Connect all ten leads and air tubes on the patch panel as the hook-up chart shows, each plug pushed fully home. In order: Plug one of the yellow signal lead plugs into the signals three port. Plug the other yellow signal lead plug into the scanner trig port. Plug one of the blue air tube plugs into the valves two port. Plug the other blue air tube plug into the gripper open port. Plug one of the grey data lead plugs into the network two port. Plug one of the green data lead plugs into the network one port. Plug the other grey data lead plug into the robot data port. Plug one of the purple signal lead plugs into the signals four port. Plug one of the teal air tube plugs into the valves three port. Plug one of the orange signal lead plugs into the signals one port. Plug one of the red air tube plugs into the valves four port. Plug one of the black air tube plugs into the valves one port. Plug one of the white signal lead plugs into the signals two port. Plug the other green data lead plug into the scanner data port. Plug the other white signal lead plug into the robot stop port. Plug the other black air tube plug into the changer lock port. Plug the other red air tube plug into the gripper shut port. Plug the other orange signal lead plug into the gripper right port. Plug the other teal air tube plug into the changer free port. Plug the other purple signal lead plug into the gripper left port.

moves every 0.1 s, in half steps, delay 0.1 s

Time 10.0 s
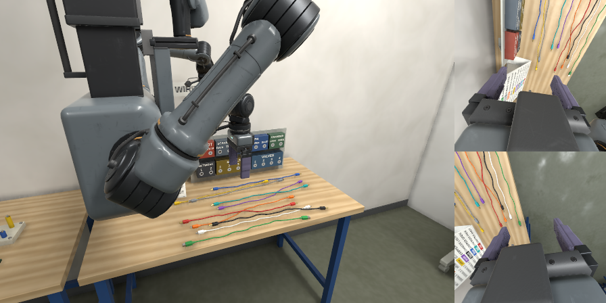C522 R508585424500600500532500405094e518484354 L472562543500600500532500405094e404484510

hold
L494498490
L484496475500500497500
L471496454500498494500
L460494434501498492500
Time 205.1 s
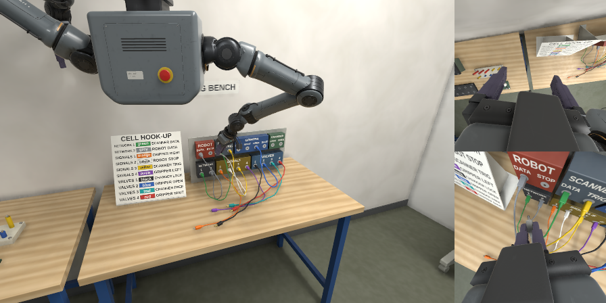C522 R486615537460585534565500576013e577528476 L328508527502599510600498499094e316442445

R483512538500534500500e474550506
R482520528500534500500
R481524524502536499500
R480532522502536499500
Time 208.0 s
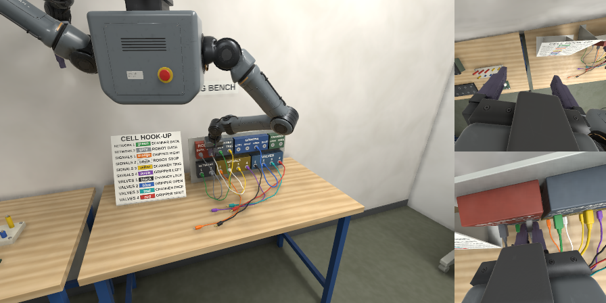C522 R476626557483586549595500532013e556557480 L328508527502599510600498500094e315442445

hold
hold
R503498495499500498511
hold
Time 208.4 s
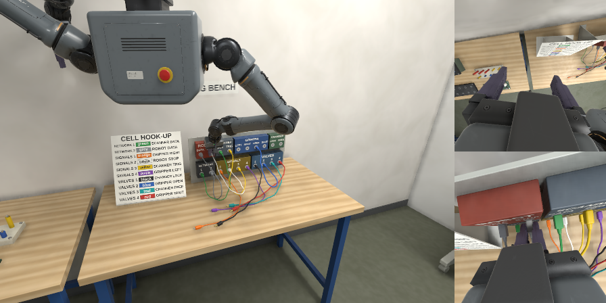C522 R476626557483585550595500532013e557557479 L328508527502599510600498500094e315442445

R503498495500500500500
hold
hold
hold
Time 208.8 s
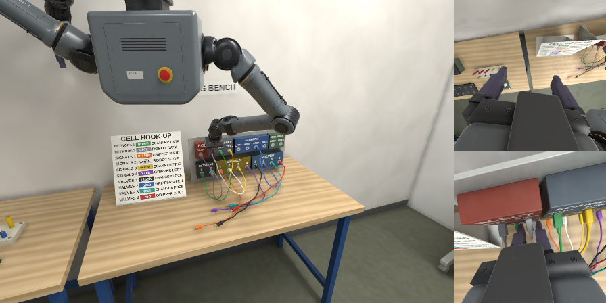C522 R476625556483585549595500532024e557556479 L329508527502599510600498499094e316442445

R500498497
R504482489
R507466478500496500500
R513460468500484500500e537462495
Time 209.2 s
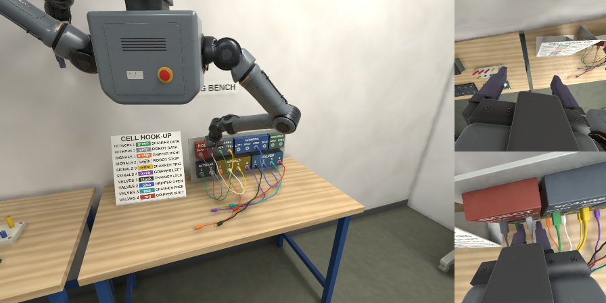C522 R477622555483585550594500533024e558555478 L328508527502599510600498499094e315442445

R516464460500472500500
R518476459500464500500
R515490456500462500500
R514498454500464500500
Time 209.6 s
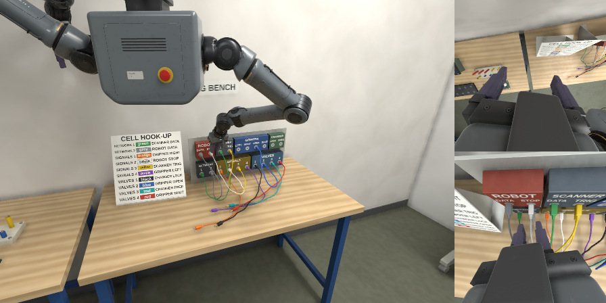C522 R480616546473585545585499553024e567545477 L329508527502599510600498499094e316442445

R514506451498464501500
R514510446498462501500
R515514443500462500500
R512520437500464500500
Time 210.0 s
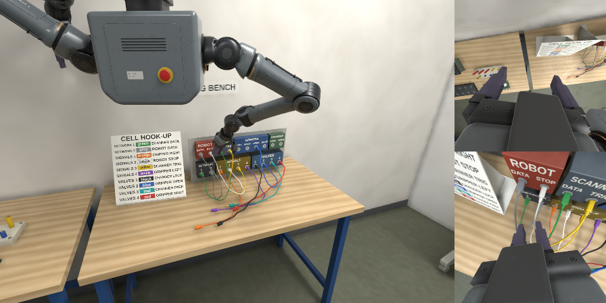C522 R483617535461585535566500575024e574534475 L328508527502599510600498499094e316442445

R509524437500464500500
R510528434500464500500
R508530435500464500500
R507532434500462500500
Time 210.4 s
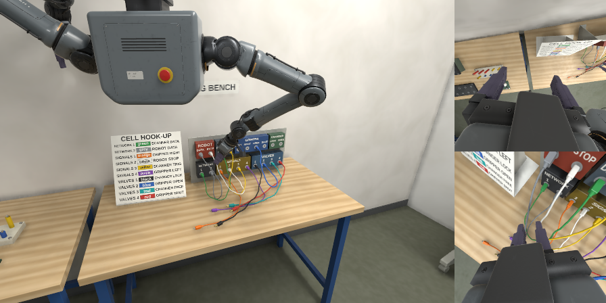C522 R486623520453585523543500590024e577527473 L328508527502599510600498499094e316442445

R505534435501462502500
R505538435498464501500
R505540435498464501500
R504540436500464500500
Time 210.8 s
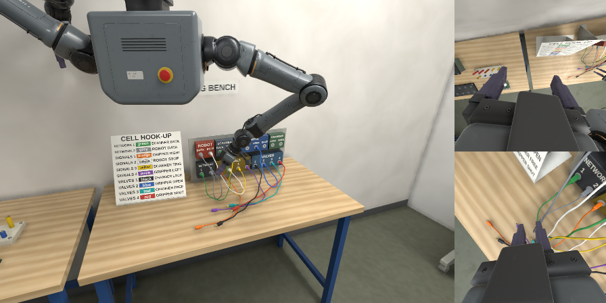C522 R487631506448585508516500599024e577526471 L328508527502599510600498499094e316442445

R504540436500464500500
R502540438500464500500
R504540436500462500500
R505542435500462500500
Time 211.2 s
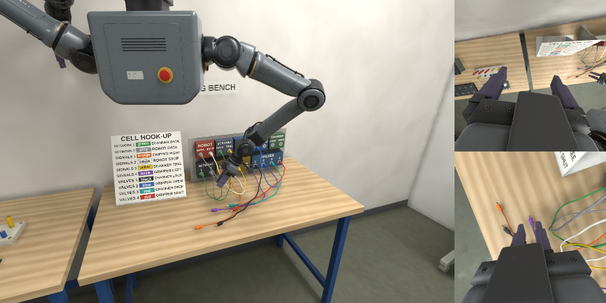C522 R488640491447585494487499599024e576531470 L328508527502599510600498499094e316442445

R505544438500464500500
R504542436499464498500
R504542439499464498500
R503546442500464500500
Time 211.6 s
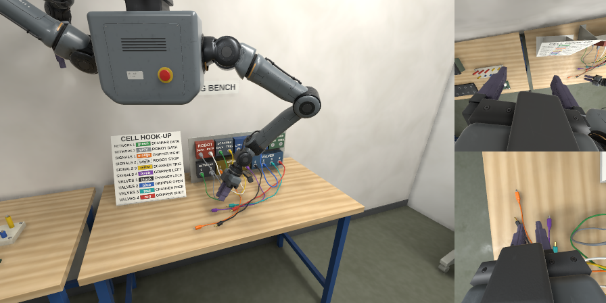C522 R489650477452585479460500591024e572537469 L328508527502599510600498499094e316442445

R503548445500466500500
R503544463500474500500
R502538480500482500500
R501524492499490498500
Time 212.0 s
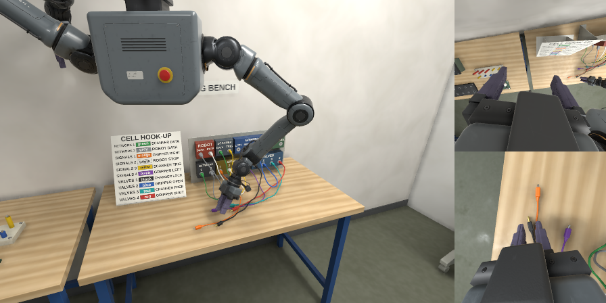C522 R490660468457585469440499580024e567545469 L328508527502599510600498499094e316442445

R500510497499496498500
R501502502
hold
R500500500
hold
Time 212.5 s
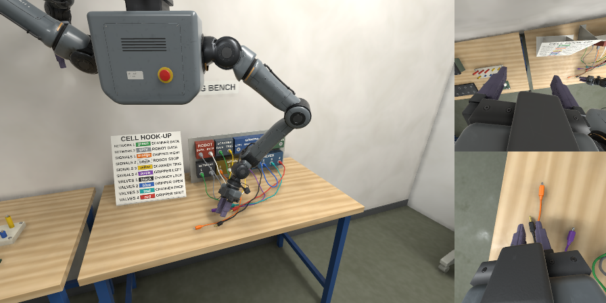C522 R490662467459585467437500578024e565547470 L328508527502599510600498499094e316442445

R499502498
R488512489500498500500
R475524479500496500500
R468536475500496500500
R471542475500496500500
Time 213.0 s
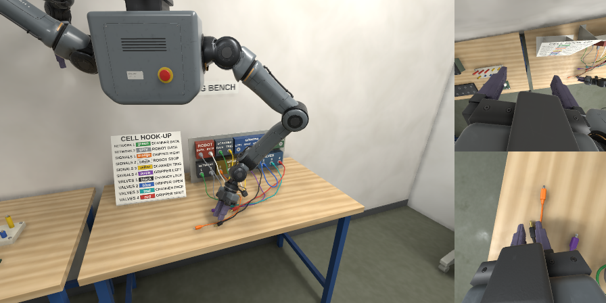C522 R486666464459585466436500577024e563550470 L328508527502599510600498499094e316442445

R484536485
R496528495
R509516508
R517506514
